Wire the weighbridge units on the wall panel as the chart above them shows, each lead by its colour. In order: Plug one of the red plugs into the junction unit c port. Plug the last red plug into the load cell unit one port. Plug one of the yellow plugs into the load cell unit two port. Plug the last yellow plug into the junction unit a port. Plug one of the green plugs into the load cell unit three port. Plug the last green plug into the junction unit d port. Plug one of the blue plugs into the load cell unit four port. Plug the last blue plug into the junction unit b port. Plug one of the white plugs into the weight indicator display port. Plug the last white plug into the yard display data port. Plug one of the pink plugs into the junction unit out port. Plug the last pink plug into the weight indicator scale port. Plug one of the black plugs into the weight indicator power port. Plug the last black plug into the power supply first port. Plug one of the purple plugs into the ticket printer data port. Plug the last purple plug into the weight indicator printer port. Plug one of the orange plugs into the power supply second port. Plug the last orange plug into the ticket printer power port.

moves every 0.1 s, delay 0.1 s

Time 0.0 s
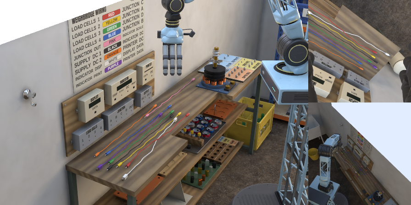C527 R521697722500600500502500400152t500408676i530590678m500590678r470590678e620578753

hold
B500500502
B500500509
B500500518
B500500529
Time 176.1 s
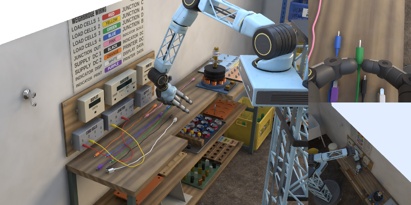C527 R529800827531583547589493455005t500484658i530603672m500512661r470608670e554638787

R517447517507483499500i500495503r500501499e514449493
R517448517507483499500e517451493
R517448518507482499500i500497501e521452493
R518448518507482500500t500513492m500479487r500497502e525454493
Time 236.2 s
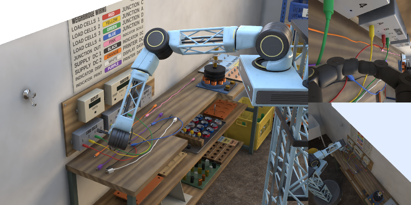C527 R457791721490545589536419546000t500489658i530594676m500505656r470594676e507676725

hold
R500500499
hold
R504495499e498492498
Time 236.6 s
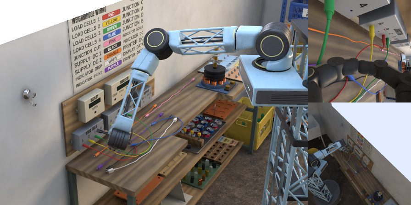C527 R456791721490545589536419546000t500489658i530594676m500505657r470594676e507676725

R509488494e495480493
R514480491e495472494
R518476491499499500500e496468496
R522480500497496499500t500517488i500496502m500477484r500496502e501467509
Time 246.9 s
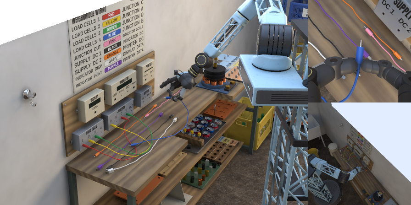C527 R527782812436577498478484596004t500485660i530594676m500512661r470597676e640636809

R520475524501520504500t500522484m500467475e491461491
R520474525501520504500t500523483m500466473e491464490
R519474525501520503500e492467490
R519475524500520503500e496471490
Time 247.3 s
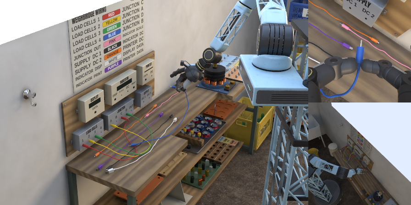C527 R535771823434573518507482598004t500485660i530594676m500512661r470594676e637620805

R520474524501521504500
R520475525501521504500
R518475524501520504500
R518474525501520503500
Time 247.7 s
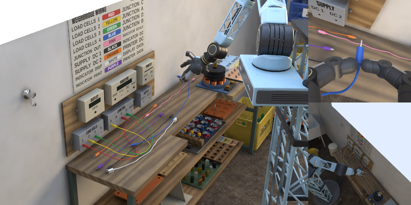C527 R544761833438570537536483592004t500485660i530594676m500512661r470594676e636609801

R518475525501520503500
R517474526501520503500
R516474526501521504500
R515474526501521504500
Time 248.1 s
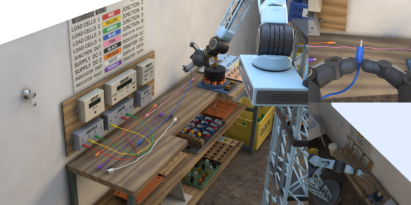C527 R551750844448567553560485578004t500485660i530594676m500512661r470594676e634599796

R514475527501521504500
R512474529501520503500
R510475529501520503500
R509475529501520503500
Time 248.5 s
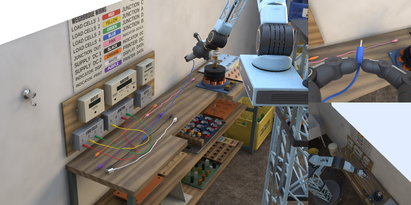C527 R557740855461563567581489558004t500485660i530594676m500512661r470594676e630591792

R507478526501518503500
R505482521501514502500
R503489513500509501500
R501494507
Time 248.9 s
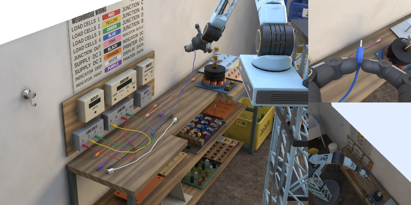C527 R561731866475561575593493536004t500485660i530594676m500512661r470594676e623585788

Rt500522483m500467475
Rt500519486i500497501m500472480r500496501
Rt500516489i500493503m500476484r500493503
R500500499501501500500t500513491i500494502m500481488
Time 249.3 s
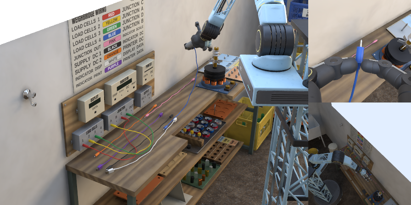C527 R561729867478561576594493533004t500485660i530594676m500512661r470594677e621584787

Rt500512492i500499501m500482489r500499501
R500500500500500500500i500503499r500503499
R500500500
Ri500503499r500504498
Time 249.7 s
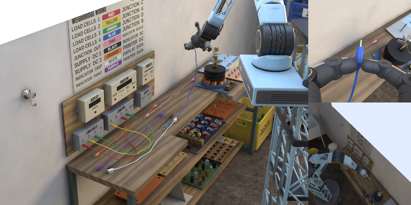C527 R561729867479561576594493532004t500484660i530590678m500512661r470590679e621585787

hold
hold
hold
R494504491501499498500i500501499m500483490r500501500
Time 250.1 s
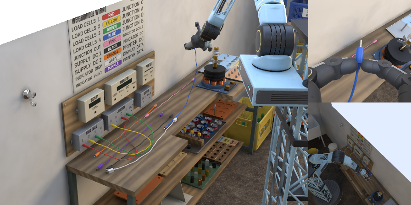C527 R561729867478561576594493532004t500484660i530593677m500512661r470593677e621585787

R486508480501498497500t500511493m500485491
R477513467502498495500
R472515461503497494500t500509494m500487492e466509502
R469518456503497492500m500486492e460512503
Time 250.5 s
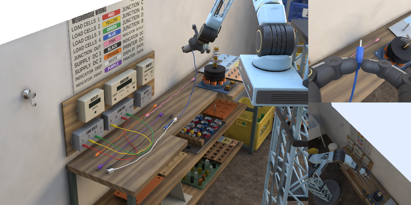C527 R556732861479561577593489534004t500484660i530594676m500512661r470595677e615586788

R468518456503497492500m500487493
R467518456503497492500m500487492
R468518455503496493500
R468517455503496493500
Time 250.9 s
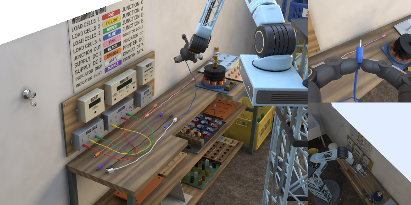C527 R544739843482559578590478538004t500485659i530594676m500512661r470594677e598591788

R469518455503497493500t500508495m500488493
R468518455503497492500e452522493
R468518456503497492500
R469518456503496493500
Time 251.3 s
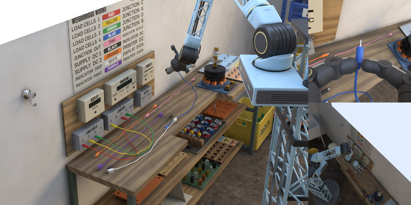C527 R531746825483558580585467541004t500484659i530594676m500512661r470594677e579598786

R468518456503496493500
R468519455503497492500
R468518455503497492500e454527483
R469518455503497493500e457527482
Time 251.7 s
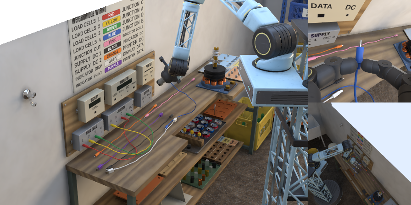C527 R518754807485556581579457544004t500484659i530594676m500512661r470594677e559608780

R469518457502496493500
R468518456502496493500
R468518455503496493500
R469518455503497493500
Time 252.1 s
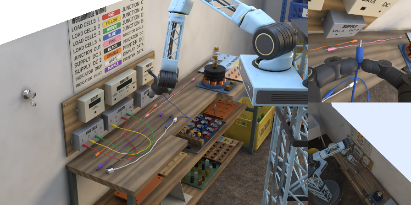C527 R506761789487555583572448546004t500484659i530594676m500512661r470594677e542619771

R469518456503497493500e464528470
R468518456503496493500e467528470
R469518456503496493500e468528467
R469517456503496493500e469527464
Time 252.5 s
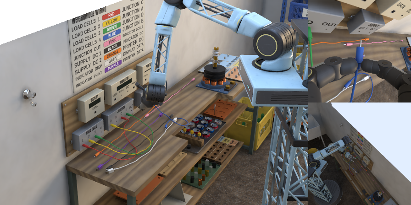C527 R493769771488552584564439547004t500484659i530594676m500512661r470594677e526630758

R469518455503496493500e471529463
R469518456503496493500
R469519456502496493500
R468518456502496493500
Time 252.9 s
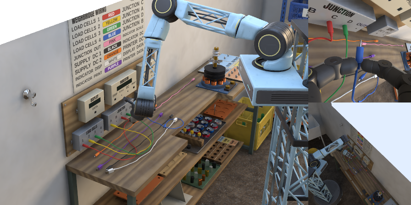C527 R481776753489549586555431547004t500484659i530594676m500512661r470594677e515642743

R469519456503496493500m500487492
R469520456503496493500m500488493e483532461
R469521457503496493500t500509495m500486492
R470521461502496493500t500510494m500485490
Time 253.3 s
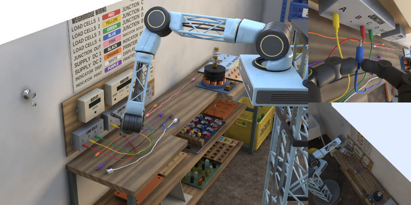C527 R468783735490547588545424546004t500484659i530594676m500512661r470594677e506653726

R470521466502496494500t500511493m500483489
R470518480501497496500t500512492m500481487
R470514495501498498500t500514491m500479487
R473508508t500515490m500478486
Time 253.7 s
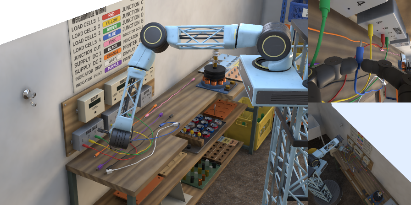C527 R456792721490545589536418545004t500484660i530594676m500512661r470594677e502666712

R479505511
R488502507
hold
R499499501
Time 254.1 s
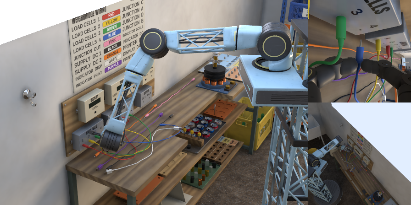C527 R447795724490545589535418545004t500484660i530594676m500512661r470594677e502670709

hold
hold
hold
R499500500
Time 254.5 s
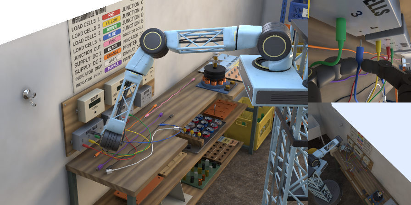C527 R447794724489545589535418546004t500484660i530594676m500512661r470594677e502670710

R497500501
R496500503
R495500503
R495500503
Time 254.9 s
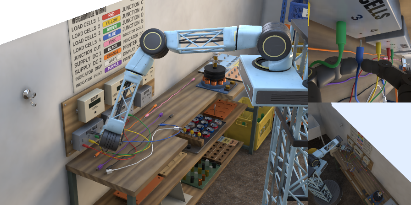C527 R446794725489545589535418545004t500484660i530594676m500512661r470594677e502670710

R495500503
R496500503
R496499503
R496498503
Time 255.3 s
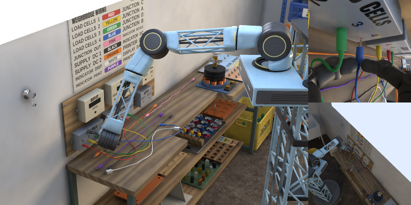C527 R444795726489545589535418546004t500484660i530594676m500512661r470594677e502671710

R497497502
R498497502
R498497502
R498498503
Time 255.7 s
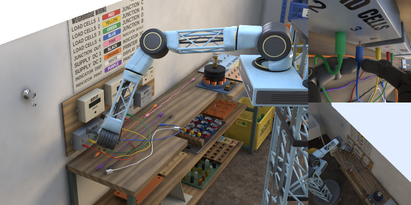C527 R443794727489545589535418546004t500484660i530594676m500512662r470594677e502670710

hold
hold
R499499501
hold
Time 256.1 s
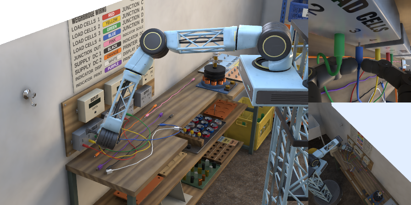C527 R443794727489545589535418546004t500484659i530594676m500512662r470594677e502670710

hold
hold
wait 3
Rt500516490i500501500m500476484r500501499
R501499501502495503500t500522484i500502500m500468474
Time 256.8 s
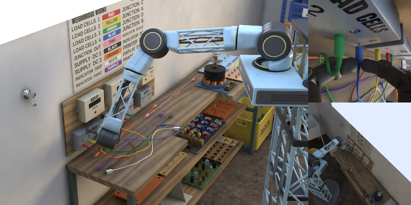C527 R442794727489545589535418546004t500484659i530594676m500512662r470594677e502670710

R502499501505489506500t500523483i500501500m500466473
R503500501507485509500t500524483m500466472
R502500501507484510500i500499500e499500496
R502500501507484510500
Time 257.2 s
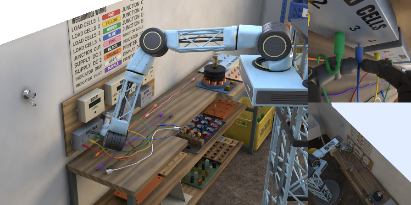C527 R442794727475539589535418546004t500484660i530595676m500512662r470595676e502669708

R503500501507484509500
R503501501507484509500
R502501501507484509500
R502501502507484510500i500499500m500466473r500499501
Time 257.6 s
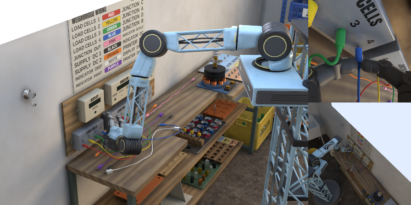C527 R443794727451526583535418546004t500485660i530595676m500512662r470595676e502670706

R502501502507484509500t500520486i500497502m500470478r500496502
R502501502505489507500t500517488i500495502m500475482r500494503
R501500501502495503500t500514491m500479487r500495502
Ri500499500m500480487r500499500
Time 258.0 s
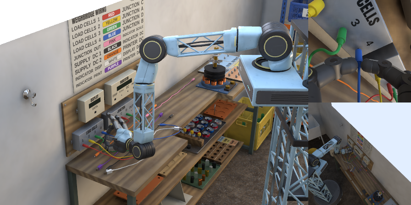C527 R443794728432512573535418546004t500485660i530592677m500512662r470592677e502674703

Rt500515490i500502499m500478485r500502499
Rt500516490m500477485
Rt500513492m500481488
R498500501i500502499
R496500502r500502499
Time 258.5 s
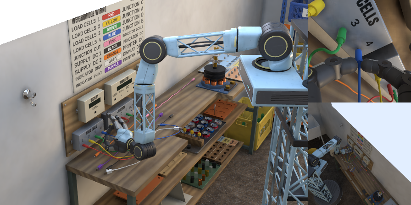C527 R443794728432511572535418546004t500485660i530592677m500512662r470592677e502674703

R495500503t500514491m500480487
R494500504t500516489i500501500m500476484
R494499505t500518488i500501500m500473481
R492499506t500520486m500470478
